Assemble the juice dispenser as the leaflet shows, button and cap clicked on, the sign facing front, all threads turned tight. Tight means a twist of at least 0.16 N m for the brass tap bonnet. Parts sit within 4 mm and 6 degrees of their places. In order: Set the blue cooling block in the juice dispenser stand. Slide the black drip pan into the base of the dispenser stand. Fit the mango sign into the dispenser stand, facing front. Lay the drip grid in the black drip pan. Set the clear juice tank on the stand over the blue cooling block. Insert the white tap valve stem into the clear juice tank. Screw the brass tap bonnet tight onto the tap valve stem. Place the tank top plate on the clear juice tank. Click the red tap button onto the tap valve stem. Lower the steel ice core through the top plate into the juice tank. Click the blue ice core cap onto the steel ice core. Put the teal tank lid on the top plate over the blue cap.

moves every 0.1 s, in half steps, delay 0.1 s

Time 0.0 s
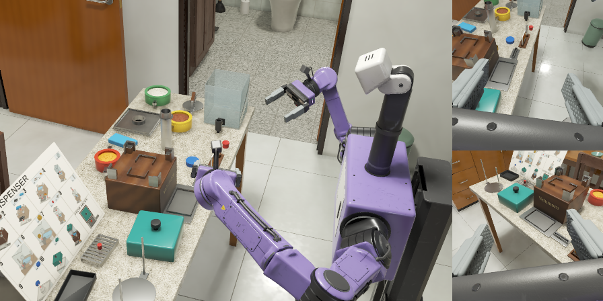C535 R553722623420532450443484581094e634779640 L505712525502542591599514491094e558701412

hold
R500494500 L500494500
R500480500e500482500 L500480500e500482500
R500462500e500462500 L500462500e500462500
R500446500e499446502 L500446500e500446500
R501438498e497442508 L501438498e502442501
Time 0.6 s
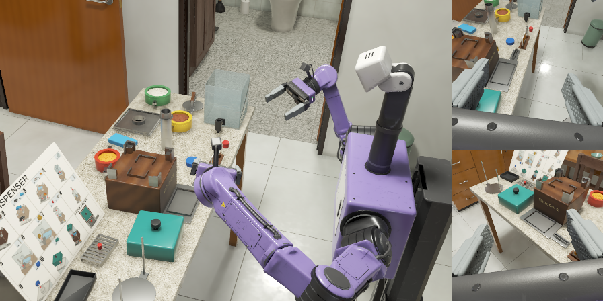C535 R553718623420532450443484581094e634773640 L505707525502542591599514491094e558696413

R501442498e495444506 L501440498e502446501
R500446500e498448503 L500446500e500450500
R499456502e502454494 L500456500e498454499
R500468500e507464488 L500468500e500460497
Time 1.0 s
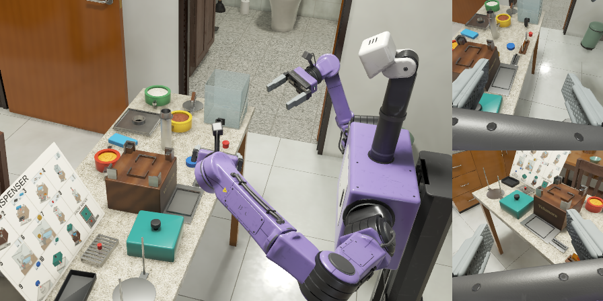C535 R553709623420532450443484581094e633766641 L505698525502542591599514491094e558689413

hold
hold
hold
R499498502
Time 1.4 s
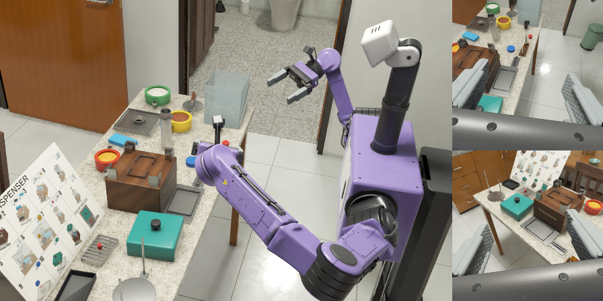C535 R553705623420532450443484581094e634761639 L505694525502542591599514491094e558684412

hold
hold
B500500499
B502500493
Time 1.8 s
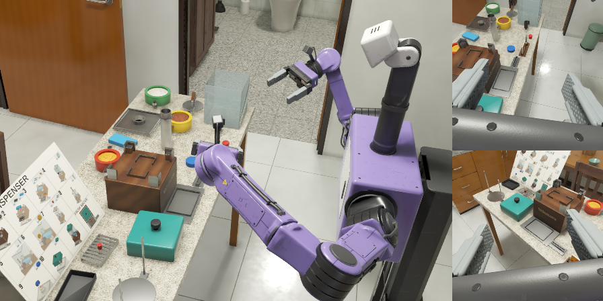C535 R553705623420532450443484581094e634761640 L505694525502542591599514491094e558684412

B504500485
B506500475
L496502505 B508500467
R500500503 L499500504 B511500459
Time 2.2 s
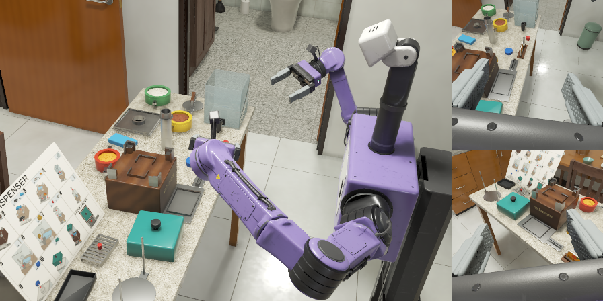C535 R557705628417532455448484584094e639761639 L503694533508541591598514485094e549684417

B513499452
R502500501 B515499445
B516499438
L500500503 B517499433
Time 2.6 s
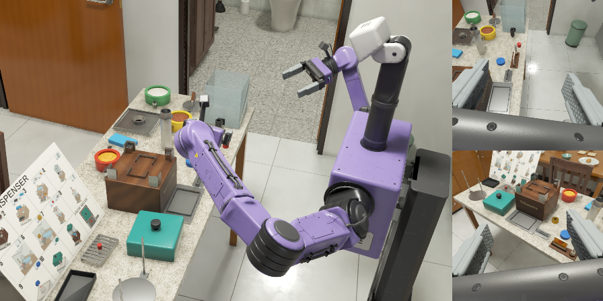C535 R566704638412532466460484590094e647761638 L500694550520542589595514472094e533684428

B519499427
B520499423
B521498419
R500502503 B522498416
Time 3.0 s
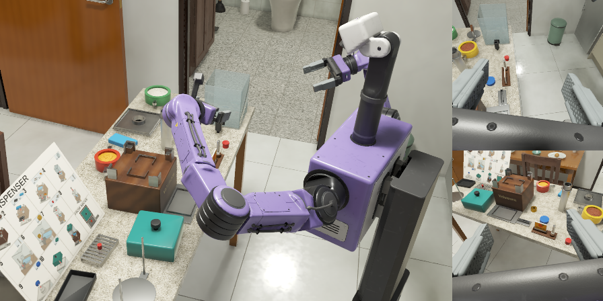C535 R584704650406532486480484597094e662761634 L501694579538542583587514453094e508684451

L502500501 B523498415
B523498415
B522498414
B522498414
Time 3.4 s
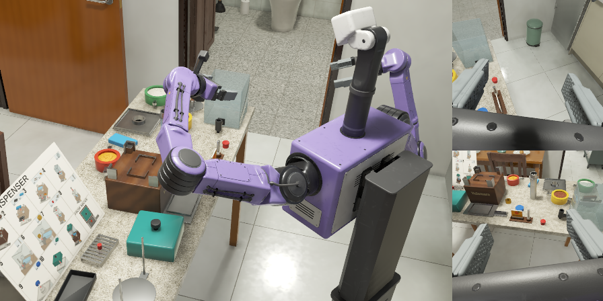C535 R607705660406532509504484599094e679761624 L509694611557542571573514433094e484684485

B522498416
R501498498 B522498419
B520498422
B519498426
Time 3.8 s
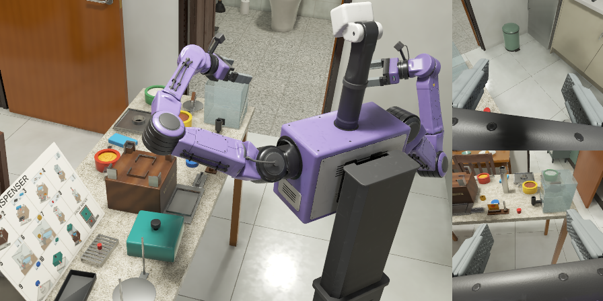C535 R631705663411532532528484595094e692761611 L524694640573542555554514417094e470684523

B518498431
B517499437
B515499444
B513499450
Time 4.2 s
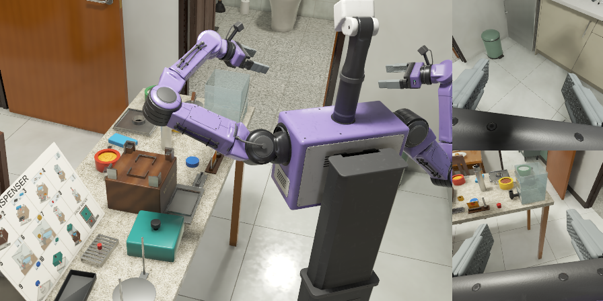C535 R653705661420532550547484587094e702761595 L543694661583542538535514407094e465684564

R498500499 B511499456
B509499464
R498500499 L498498496 B507499472
L497498498 B505499481
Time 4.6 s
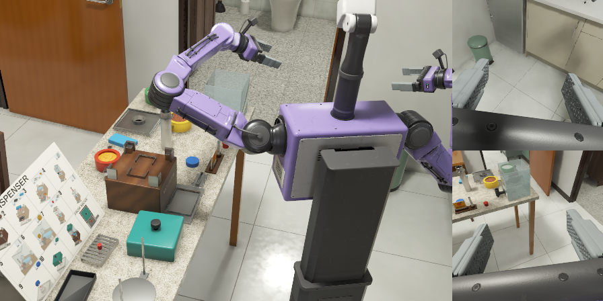C535 R663705658426532558557484581094e706761587 L555694670586542529525514404094e466684582

B503499490
R497498500 B501499499
L497500498 B502499507
B504499516
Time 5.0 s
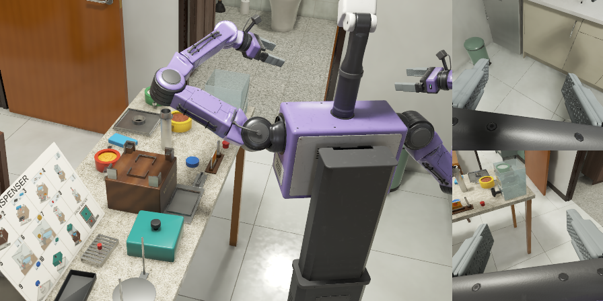C535 R664705659426532559557484580094e706761587 L555694671587542528524514404094e466684584

B507499525
B509500535
B511500544
R496500502 L497500500 B513500552
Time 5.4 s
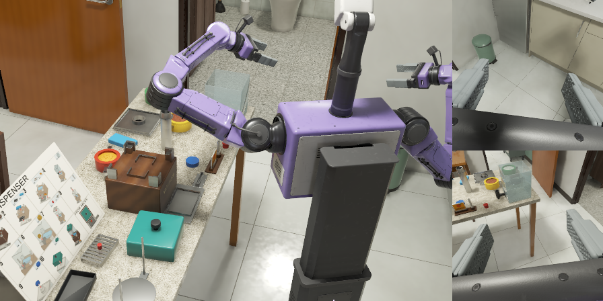C535 R654705668421532553550484585094e702761600 L545694671584542535533514406094e464684576

B514500559
B516500566
R497500500 L497500500 B518501573
B520501578
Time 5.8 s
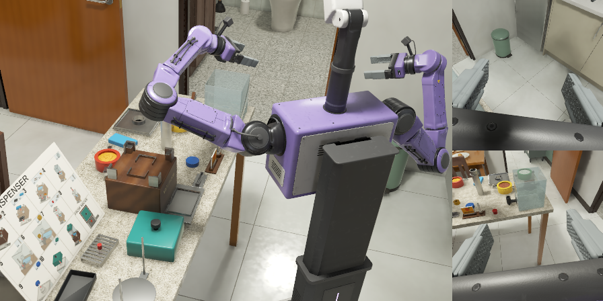C535 R633705682413532538535484592094e692761624 L525694667577542549548514413094e461684560

B521501584
B522501587
L500500497 B522502591
B523502593
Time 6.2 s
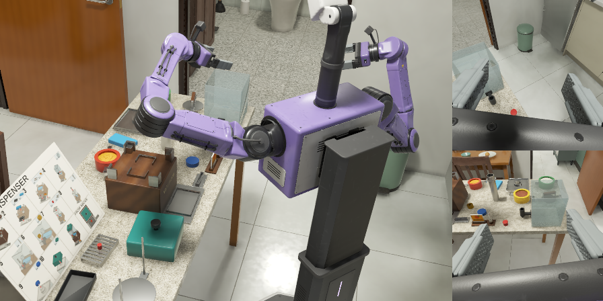C535 R601705696407532517513484598094e672761653 L499694656563542565567514427094e463684537

B523502593
L498500499 B523502592
B523502592
B523502589
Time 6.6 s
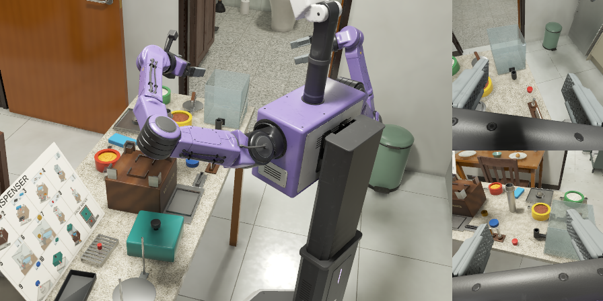C535 R569705702405532496491484598094e651761673 L478694641547542578581514443094e467684519

B522502585
B520502581
B519502576
B518502569
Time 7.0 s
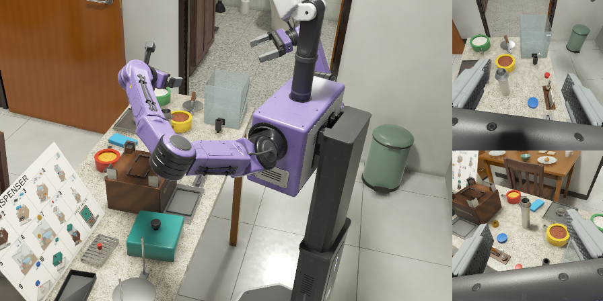C535 R534705701409532475468484594094e620761691 L460694620528542586592513464094e478684499

B516502562
L502500501 B514502554
B512501546
B510501537
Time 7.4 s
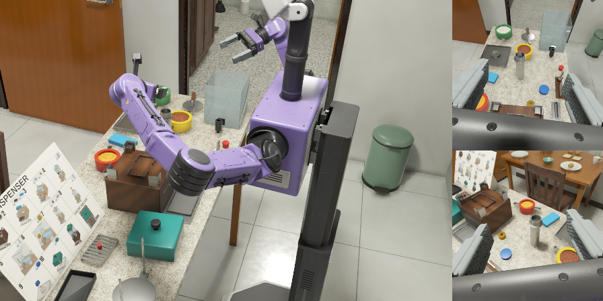C535 R507705693415532458451484586094e589761701 L449694600511541590597514481094e492684483

R504500501 B508501529
B506501521
B504501512
R503498502 L502500504
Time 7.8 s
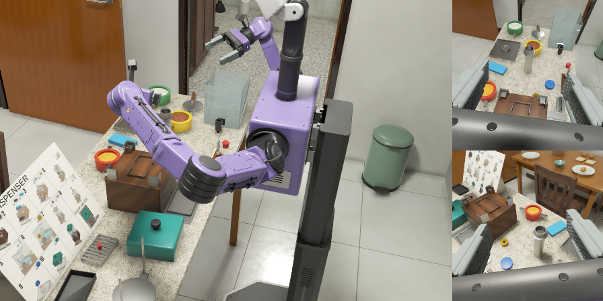C535 R497705689418532452446484582094e579761703 L446694592505542591598514488094e496684478

hold
hold
hold
hold
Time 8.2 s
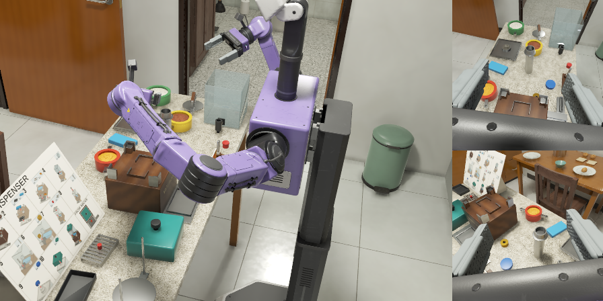C535 R498704690418532452446484582094e579761703 L447694593505542591598514488094e496684479

hold
B500500500
L494498501506498499500
L483496499512494497500
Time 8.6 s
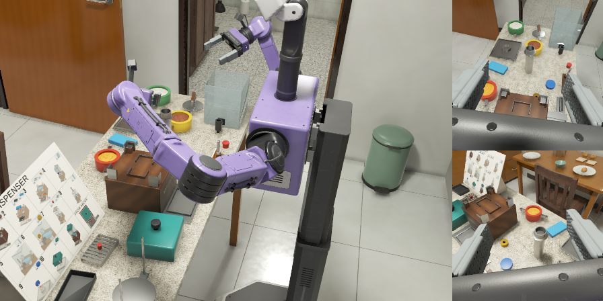C535 R498704690418532452446484582094e579761703 L446694593505541591598514488094e496684479

L463494496524486496500
L437494486534476496500e505528484
L411498470541464497500e509538479
L388510452543452494500e514542476
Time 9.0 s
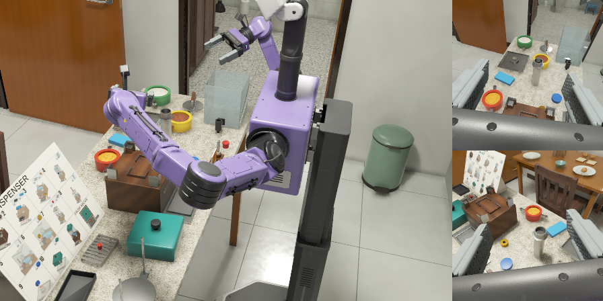C535 R498704690418532452446484582094e579761703 L439693592497527596599512500094e496687477

L365532426542438492500e516554474
L347564396534424489500e524558470
L339604365522412485500e531560468
L350650332509404476500e534564471
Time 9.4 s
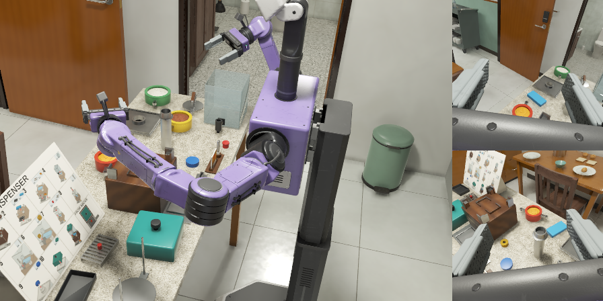C535 R498705690418532452446484582094e579761703 L415700578461505592592503539094e499695473

L377692310493404467500e542558470
L419728297479408455500e544558471
L467748297468418447500
L515756310463430437500
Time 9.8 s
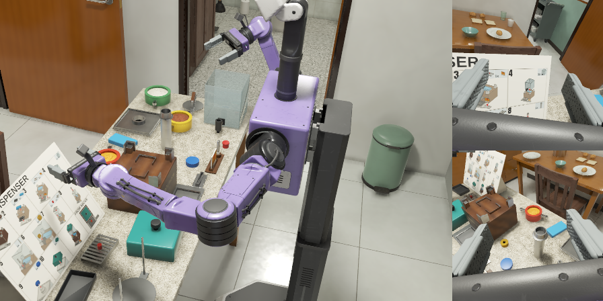C535 R498704690418532452446484582094e579761703 L394739541418526551551491586094e507708467

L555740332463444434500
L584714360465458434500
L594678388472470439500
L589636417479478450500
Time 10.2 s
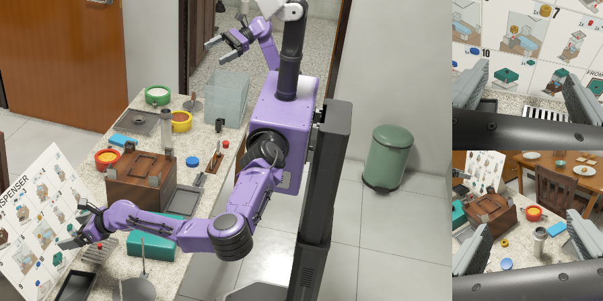C535 R498704690418532452446484582094e579761703 L406778514426564519521496598094e515715464

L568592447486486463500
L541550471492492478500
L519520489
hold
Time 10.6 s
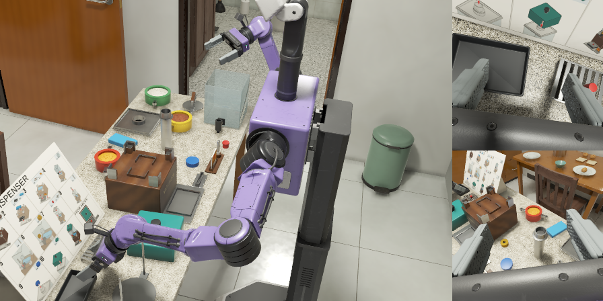C535 R498704690418532452446484582094e579761703 L415790507436577510515500599094e518717463

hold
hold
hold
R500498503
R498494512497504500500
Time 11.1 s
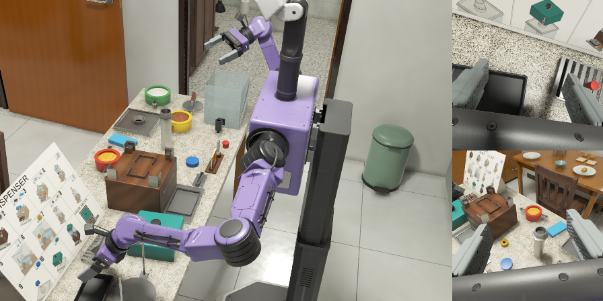C535 R498704690418532452446484582094e579761703 L415790507437577510515500599094e518717463

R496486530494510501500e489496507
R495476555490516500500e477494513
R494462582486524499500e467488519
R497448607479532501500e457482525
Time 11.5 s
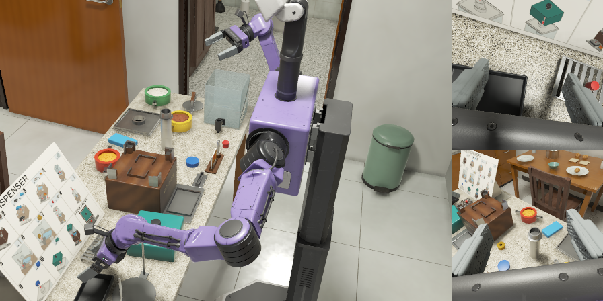C535 R497702696415530456451487586094e578761704 L415790507437577510515500599094e518717463

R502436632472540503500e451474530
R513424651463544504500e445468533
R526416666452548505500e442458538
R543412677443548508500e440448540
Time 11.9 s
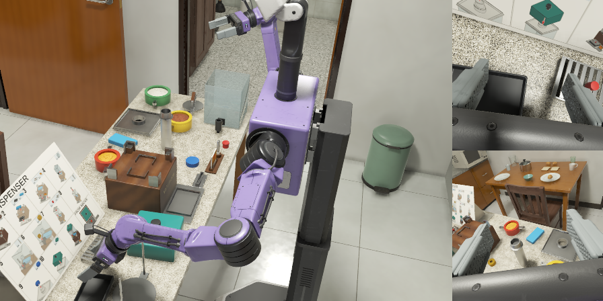C535 R499688723406521475476507597094e567755711 L415790507437577510515500599094e518717463

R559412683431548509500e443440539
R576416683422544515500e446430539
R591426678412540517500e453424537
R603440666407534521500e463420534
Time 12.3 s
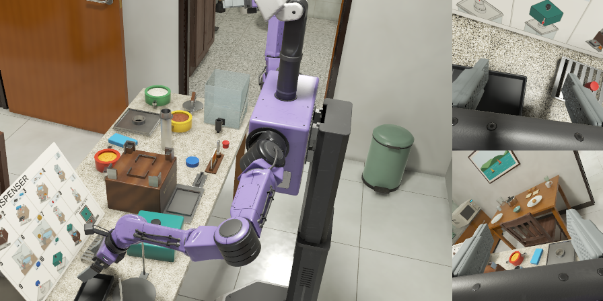C535 R511673755400507494499549587094e558743718 L415790507437577510515500599094e518717463

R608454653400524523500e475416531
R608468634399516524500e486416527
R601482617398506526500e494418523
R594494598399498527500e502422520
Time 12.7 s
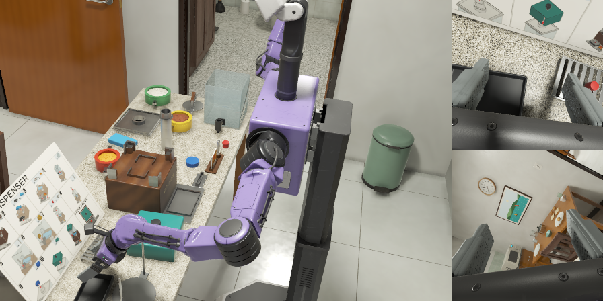C535 R530667779400493505496590543094e555728723 L415790507437577510515500599094e518717463

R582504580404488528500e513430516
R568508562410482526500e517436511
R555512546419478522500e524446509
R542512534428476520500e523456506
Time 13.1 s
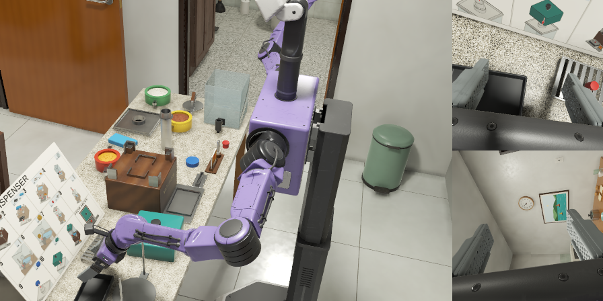C535 R542668791402480503480598494094e557719725 L415790507437577510515500599094e518717463

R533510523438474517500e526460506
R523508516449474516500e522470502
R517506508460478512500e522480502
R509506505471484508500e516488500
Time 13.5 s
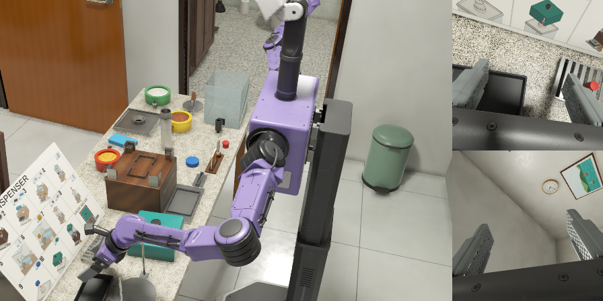C535 R548670795405469496474584453094e562711726 L415790507437577510515500599094e518717463

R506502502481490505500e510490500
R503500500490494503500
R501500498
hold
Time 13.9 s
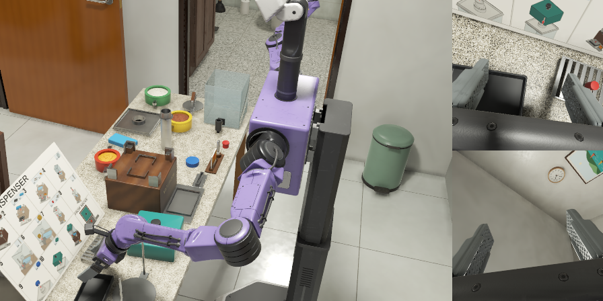C535 R549670795406466494475579444094e563709726 L415790507437577510515500599094e518717463

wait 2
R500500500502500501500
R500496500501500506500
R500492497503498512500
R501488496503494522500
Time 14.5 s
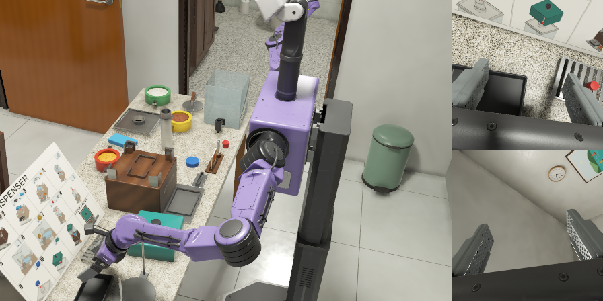C535 R549670795407465494474579445094e563710726 L415790507437577510515500599094e518717463

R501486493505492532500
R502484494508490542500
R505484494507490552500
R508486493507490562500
